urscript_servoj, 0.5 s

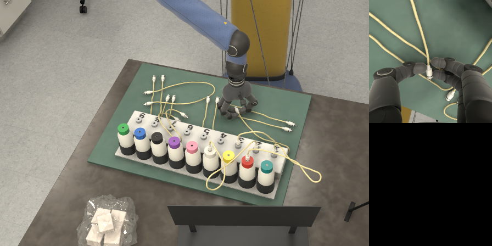R joints 95 24 -114 92 -67 4 -130, 803 -92 14, 0 1 -100, 30 -96 -1, 10, tips 0 -19 158, 15 10 160, -15 15 159. Torso joints 785. Base. Camera 2120 -38 1548, -63 -13 -77, -10 99 -8
servoj([1.6635, 0.4237, -1.9953, 1.6051, -1.1737, 0.0696, -2.2635])
rq_move(239)
set_thumb([0.000, -0.019, 0.158])
set_index([0.015, 0.010, 0.160])
set_middle([-0.015, 0.015, 0.159])
set_torso([0.785])
set_base([0.000, 0.000, 0.0000])

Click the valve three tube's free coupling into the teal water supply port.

servoj([1.6634, 0.4233, -1.9952, 1.6060, -1.1738, 0.0696, -2.2627])
rq_move(244)
set_thumb([0.000, -0.019, 0.159])
set_index([0.015, 0.005, 0.160])
set_middle([-0.015, 0.017, 0.160])
set_base([0.000, 0.000, 0.0003])
